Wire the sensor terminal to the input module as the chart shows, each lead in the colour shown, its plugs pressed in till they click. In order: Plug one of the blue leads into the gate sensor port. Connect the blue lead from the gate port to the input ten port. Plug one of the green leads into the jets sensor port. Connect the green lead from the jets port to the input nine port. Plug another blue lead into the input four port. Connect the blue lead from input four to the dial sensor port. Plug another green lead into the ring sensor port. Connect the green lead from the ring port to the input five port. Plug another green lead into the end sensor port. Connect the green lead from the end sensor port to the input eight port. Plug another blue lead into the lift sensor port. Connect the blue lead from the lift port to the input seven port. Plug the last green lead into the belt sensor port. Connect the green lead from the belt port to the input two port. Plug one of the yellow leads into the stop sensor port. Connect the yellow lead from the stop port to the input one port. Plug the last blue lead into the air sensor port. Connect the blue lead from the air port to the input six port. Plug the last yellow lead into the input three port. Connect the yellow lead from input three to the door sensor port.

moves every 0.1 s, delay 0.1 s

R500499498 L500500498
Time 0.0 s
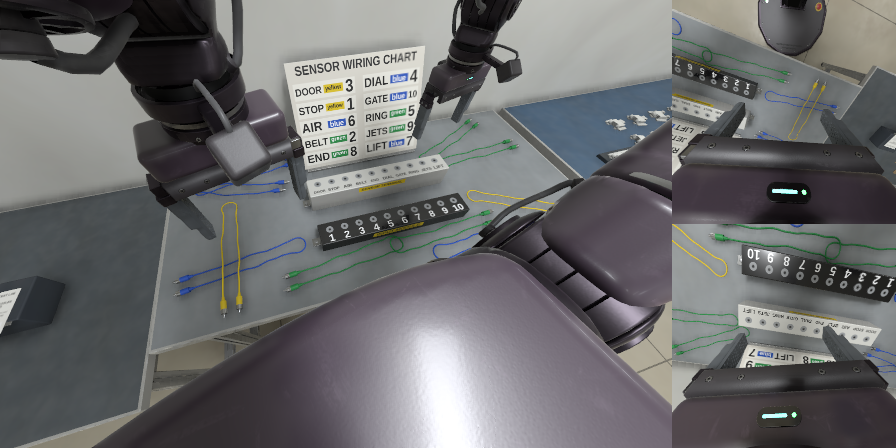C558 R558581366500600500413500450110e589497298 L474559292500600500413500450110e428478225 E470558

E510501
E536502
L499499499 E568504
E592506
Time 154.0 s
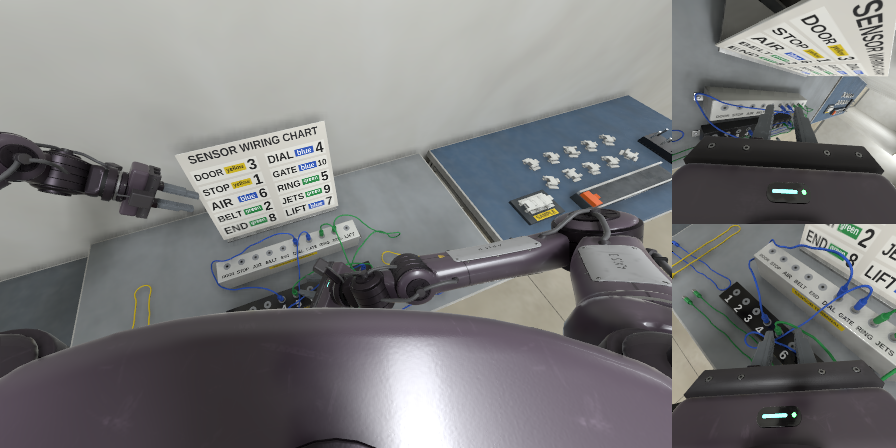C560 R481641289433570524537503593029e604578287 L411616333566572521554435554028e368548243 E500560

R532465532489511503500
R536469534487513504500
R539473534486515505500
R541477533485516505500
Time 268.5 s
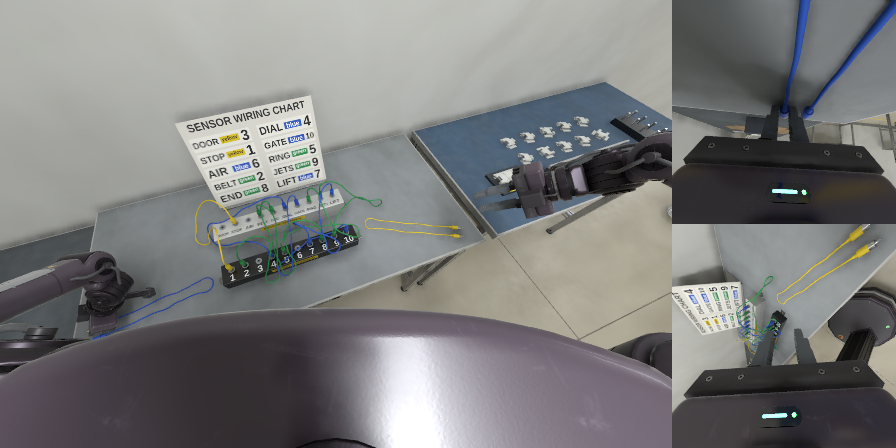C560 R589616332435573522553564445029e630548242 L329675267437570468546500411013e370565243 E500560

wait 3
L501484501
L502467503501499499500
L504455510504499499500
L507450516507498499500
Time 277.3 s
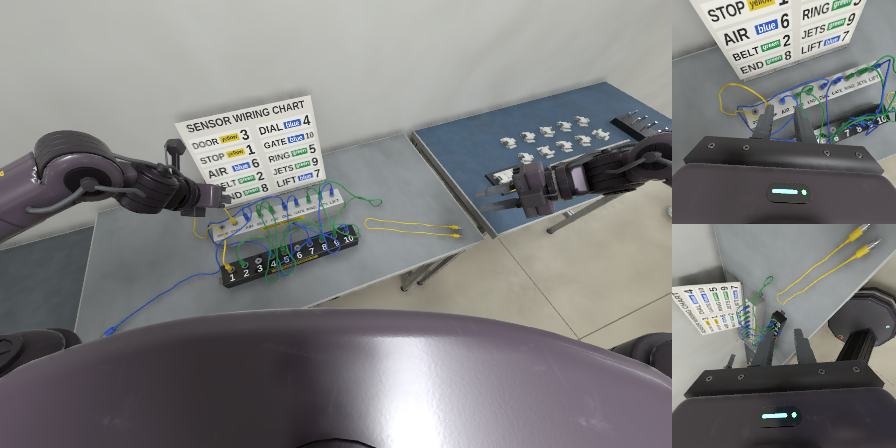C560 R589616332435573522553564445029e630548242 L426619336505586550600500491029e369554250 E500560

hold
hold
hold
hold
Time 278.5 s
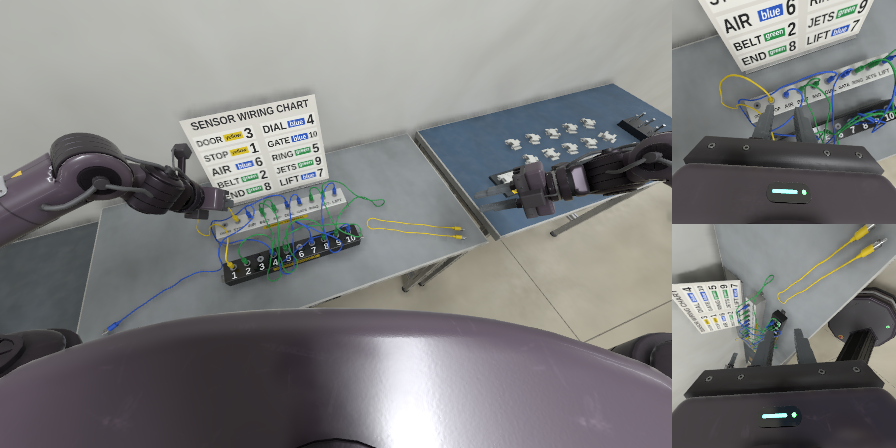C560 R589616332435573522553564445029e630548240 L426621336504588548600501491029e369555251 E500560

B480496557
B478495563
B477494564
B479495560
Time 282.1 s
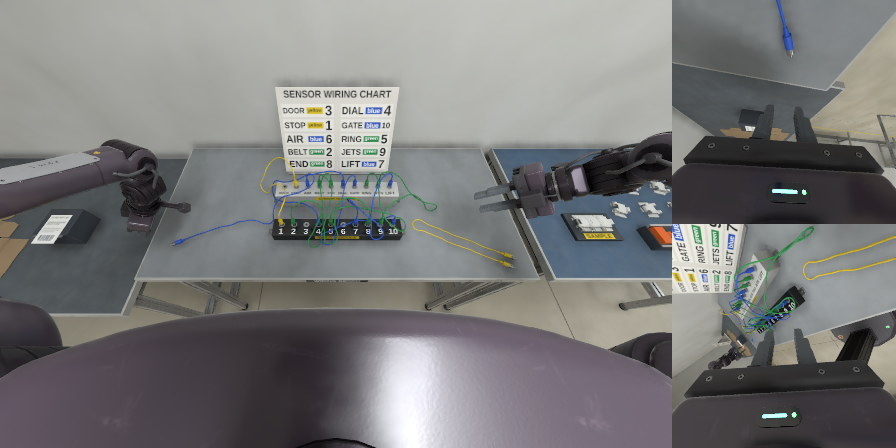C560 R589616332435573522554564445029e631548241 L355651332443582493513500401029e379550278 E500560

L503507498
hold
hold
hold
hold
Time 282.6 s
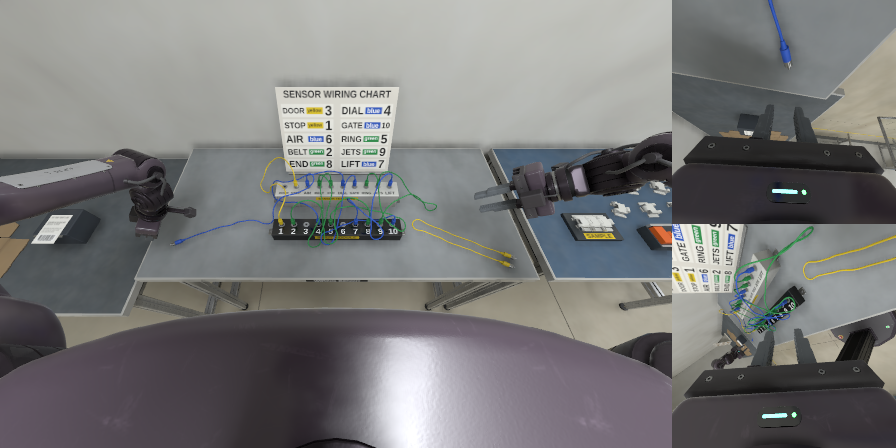C560 R589616332435573522553564445029e630548241 L356655331443582493513501401029e380552280 E500560

L500499499
hold
L501499498
hold
L500499499
hold
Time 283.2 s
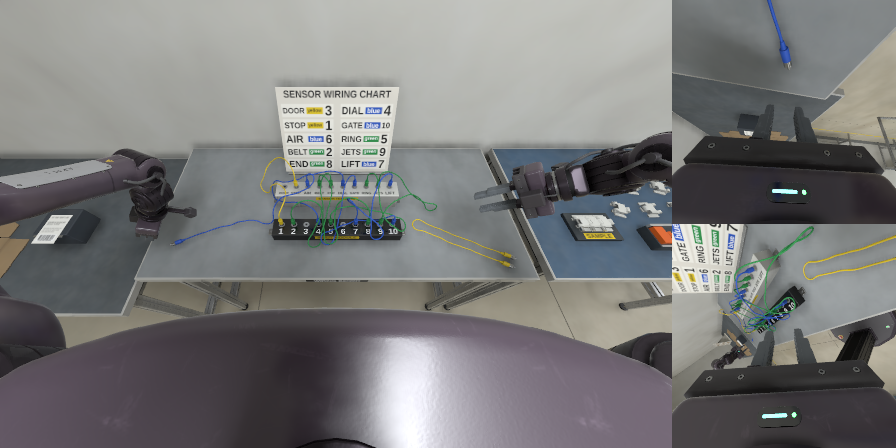C560 R589616332435573522553564445029e630548241 L356655331443582493513501401029e380552279 E500560

L502503500500497499496
L506512500501492496500
L510519501502488493500
L511521502502486492500
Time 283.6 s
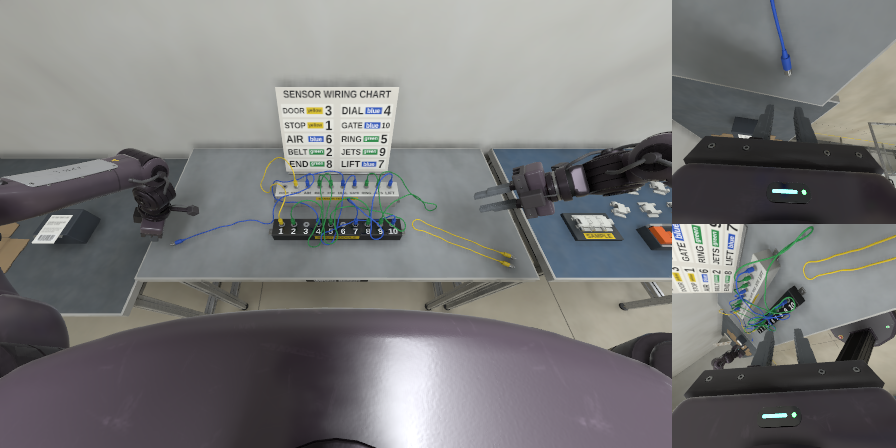C560 R589616332435573522553564445029e630548241 L358660332449585488524501403025e383555283 E500560

L511521502502486493500
L511521501502486493500
L509518500502489494500
L504513500
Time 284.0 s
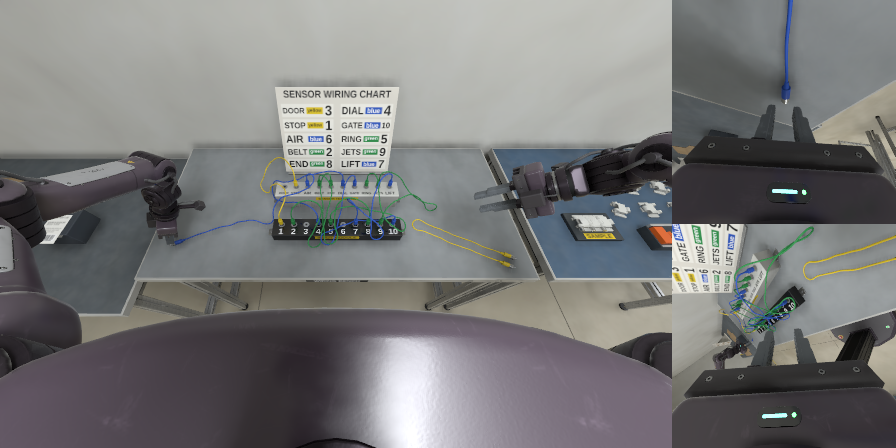C560 R589616332435573522553564445029e630548241 L362668333460590482542500409025e387560286 E500560

L501510499501499499500
L500508499
L499508499500500500500
L500508499
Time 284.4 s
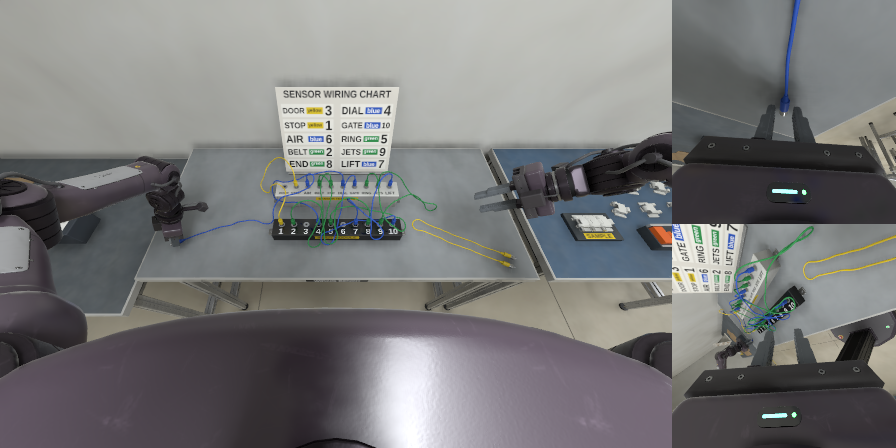C560 R589616332435573522553564445029e630548241 L363673333462591482544500410025e389563288 E500560

L500506499
L500503499
L500501498
hold
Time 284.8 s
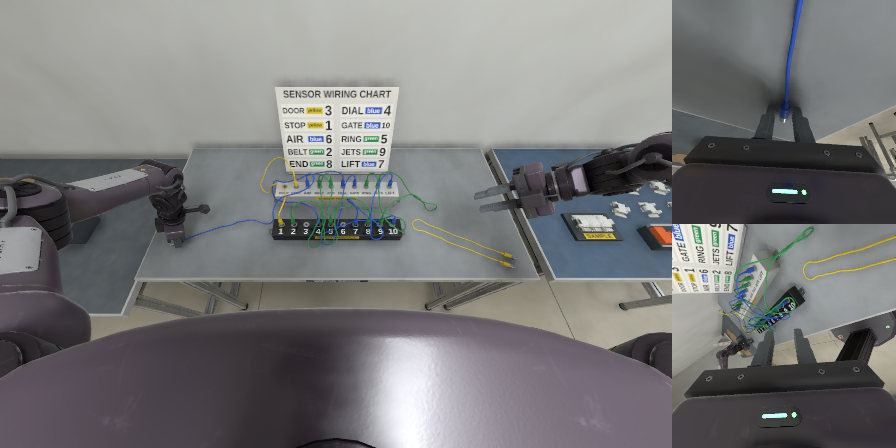C560 R589616332435573522553564445029e630548241 L363675333462591481544500410025e390565289 E500560

hold
L500500499500500500476
hold
hold
hold
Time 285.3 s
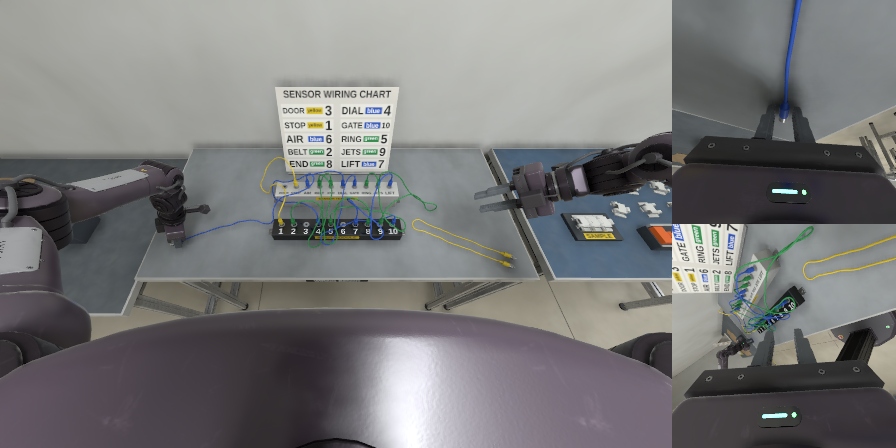C560 R589616332435573522553564445029e630548241 L363675333462591481544500410019e390565289 E500560

hold
hold
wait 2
L501484500
L504468502501499500500
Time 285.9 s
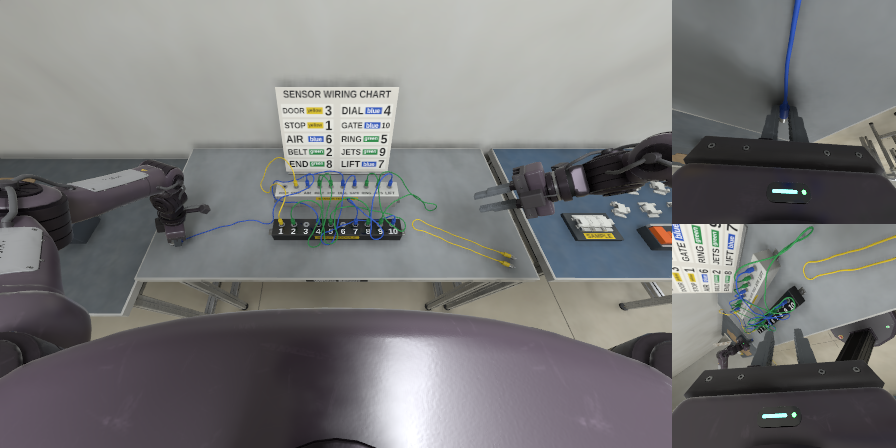C560 R589616332435573522553564445029e630548241 L363675333462591481544500410013e390565289 E500560

L510457506505498500500
L517453510508496500500
L524453515513494499500
L530457518517492498500
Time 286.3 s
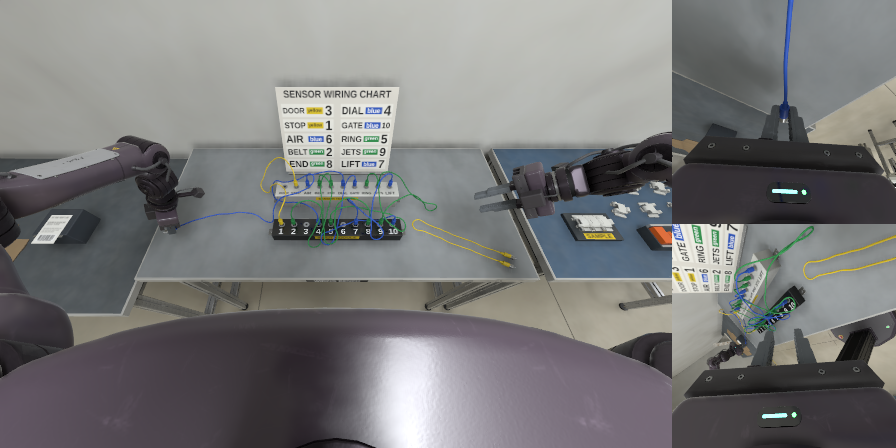C560 R589616332435573522553564445029e630548241 L371653338463593491549511413013e382553281 E500560

L534462519520490498500
L536467518522489497500
L538471518523489495500
L538475517523489493500
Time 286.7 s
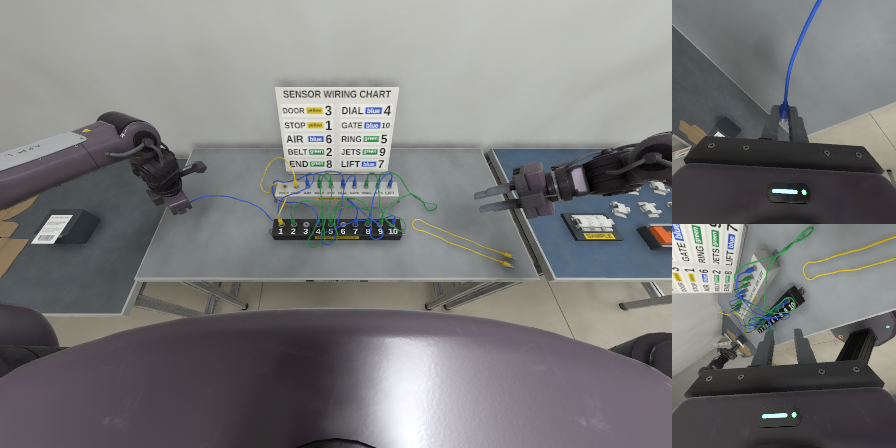C560 R589616332435573522553564445029e630548241 L384639346466593513561532428013e377549275 E500560

L539478515523489492500
L539481514522490491500
L540484513522490489500
L541485512522491488500
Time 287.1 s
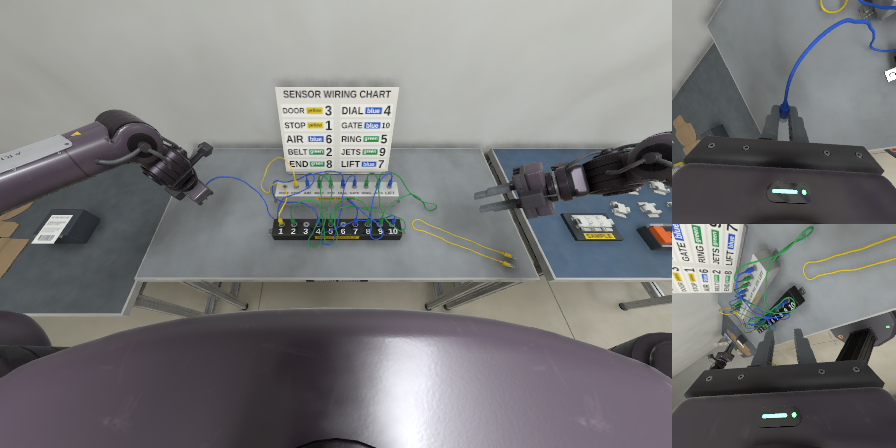C560 R589616332435573522553564445029e630548241 L402630353474588540576544452013e375549270 E500560

L542487510521491488500
L543489509521492487500e501501502
L545491508521493485500
L548492507520493484500
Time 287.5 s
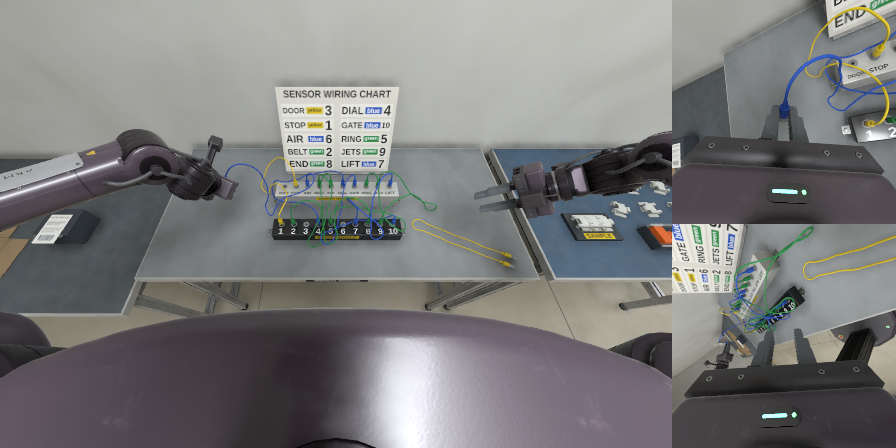C560 R589616332435573522553564445029e630548241 L421624358483575564589539478013e374550269 E500560

L551495505519494484500
L553497504519496483500
L555499501517497484500e513510522
L555502498515497485500e524503538
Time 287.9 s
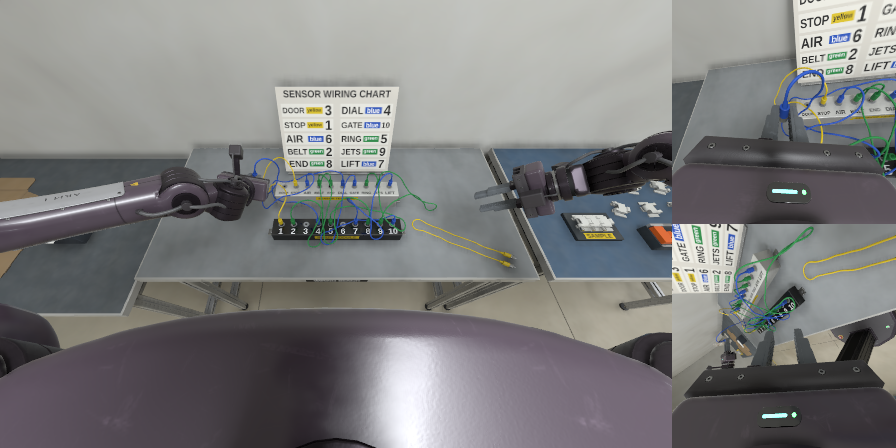C560 R589616332435573522553564445029e630548241 L444623360493557582598519495013e376554273 E500560

L555505497513498487500
L553508495510499491500
L553511492506500494500
L552514489503500497500
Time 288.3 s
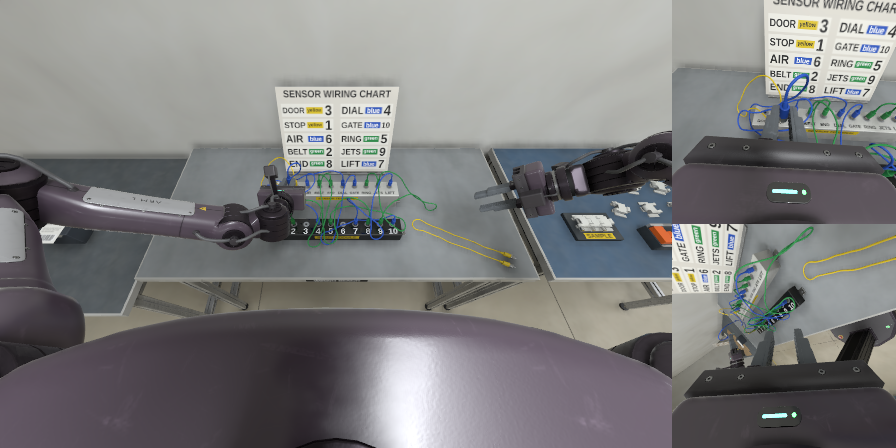C560 R589616332435573522553564445029e630548241 L469626358500544590600502499013e391555292 E500560

L550518486
L548522484
L544527483
L540532482
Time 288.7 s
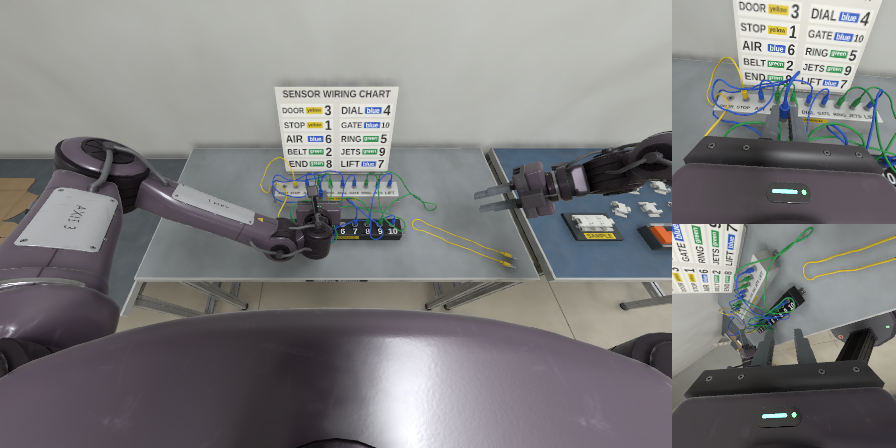C560 R589616332435573522553564445029e630548241 L491635353500542591600501500013e413562306 E500560

L532535484
L524536487
L514532491
L506525494
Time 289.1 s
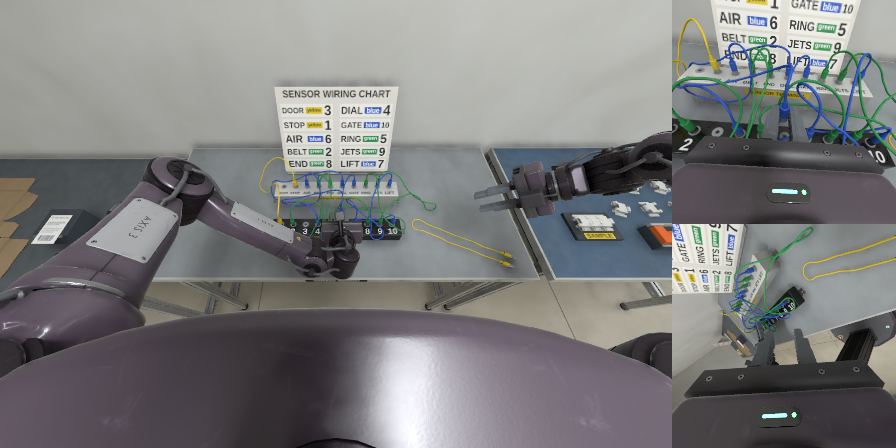C560 R589616332435573522553564445029e629548241 L504651347500542591600501500013e432574308 E500560

L501513497
L499504498
hold
hold
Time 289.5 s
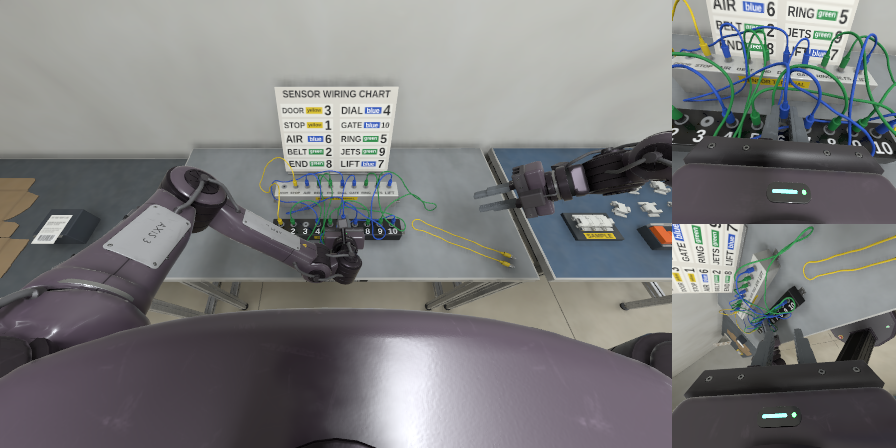C560 R589616332435573522553564445029e630548241 L505656346500542591600500500013e436578307 E500560

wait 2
L498499499
hold
L498499499
hold
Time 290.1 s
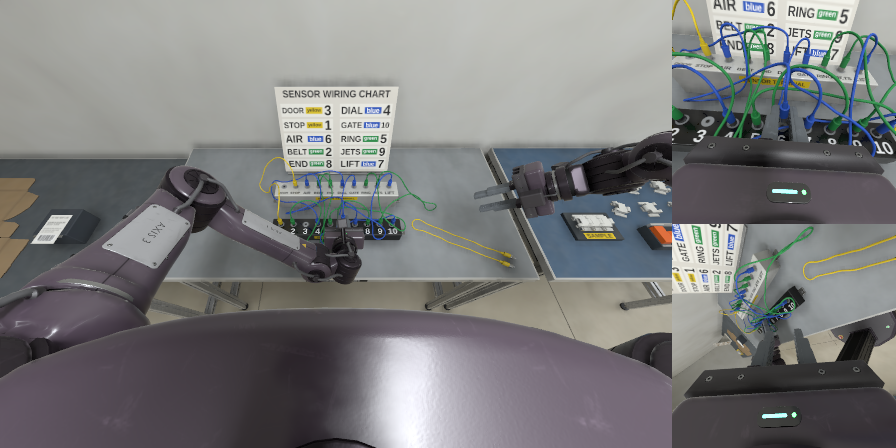C560 R589616332435573522553564445029e630548241 L505656346500543590600501499013e436578307 E500560

hold
hold
L498501501
L498503503501500499500
L498505502
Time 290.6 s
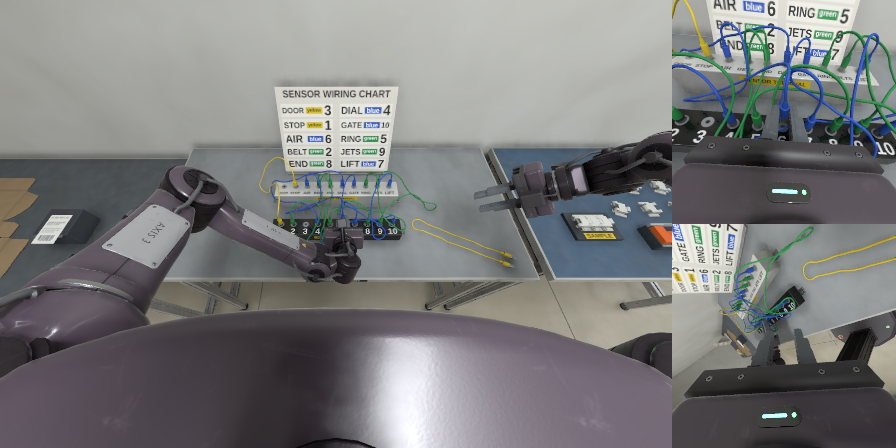C560 R589616332435573522553564445029e630548241 L505657347500542591600500500013e436578307 E500560

L499507499
L499507498
L500504498
L501501495
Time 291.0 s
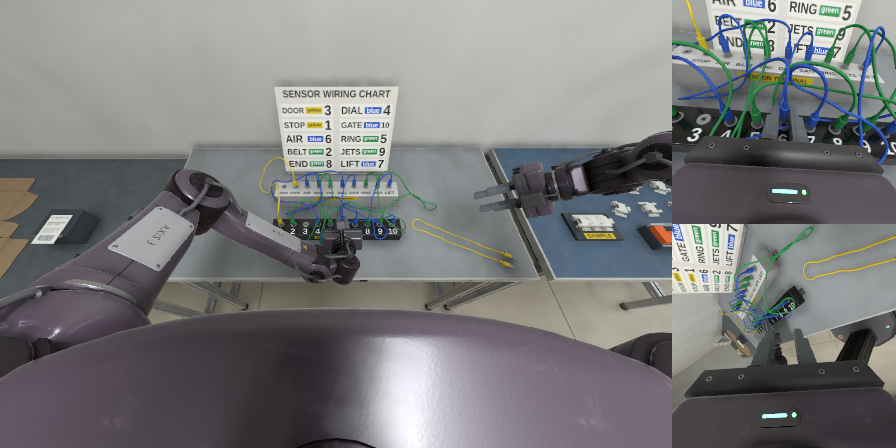C560 R589616332435573522553564445029e630548241 L505660347501542591600500500013e437579306 E500560

L502500491
L503499488
L504499487
L503499491
